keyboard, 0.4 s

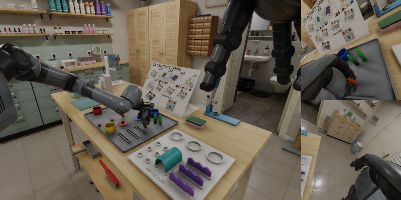R 132 55 202, 0 100 -1, 99 0 12, 96, tips 17 -13 122, 29 106 123, 6 107 125, -18 107 121. L -30 427 729, 0 100 0, -33 0 -94, 6, tips 16 -35 123, 24 -58 125, 6 -56 124, -13 -40 64. Camera 1319, -1 38 93, 100 1 0

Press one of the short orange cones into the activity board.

L> d15 r21 s33 e5 x6 thumb 1 -3 -3 index -1 2 -1 middle 0 2 -1 ring 0 0 -4
